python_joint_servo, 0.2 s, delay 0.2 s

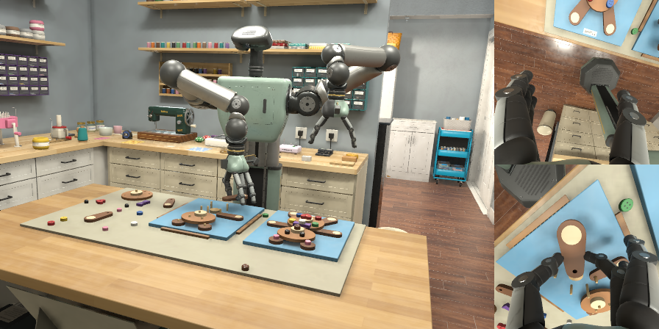R joints 106 4 -113 95 -67 14 131, 487 29 934, 0 1 -100, 65 76 1, 31, tips 0 -30 145, 23 78 145, 0 18 146, -23 77 145. L joints 167 60 -145 130 -84 35 -125, 373 351 1133, 0 0 -100, 0 -100 0, 126, tips 0 76 145, 23 -74 147, 0 -74 147, -23 -74 147. Torso joints 744. Base. Camera 1864 349 1324, -96 -20 -19, -21 98 4
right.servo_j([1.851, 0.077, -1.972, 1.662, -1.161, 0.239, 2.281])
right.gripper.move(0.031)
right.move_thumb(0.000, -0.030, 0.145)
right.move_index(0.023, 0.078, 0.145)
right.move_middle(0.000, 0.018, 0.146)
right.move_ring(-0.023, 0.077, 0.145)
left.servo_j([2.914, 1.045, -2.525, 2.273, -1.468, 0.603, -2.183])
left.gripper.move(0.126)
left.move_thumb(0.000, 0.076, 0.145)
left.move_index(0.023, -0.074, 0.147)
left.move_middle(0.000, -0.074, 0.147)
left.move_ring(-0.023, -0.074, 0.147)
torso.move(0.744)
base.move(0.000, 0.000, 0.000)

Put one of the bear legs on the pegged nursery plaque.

right.servo_j([1.845, 0.078, -1.974, 1.661, -1.157, 0.232, 2.280])
right.gripper.move(0.016)
right.move_thumb(0.000, -0.013, 0.140)
right.move_middle(0.000, -0.003, 0.137)
right.move_ring(-0.023, 0.077, 0.146)
left.servo_j([2.914, 1.046, -2.526, 2.273, -1.469, 0.603, -2.185])
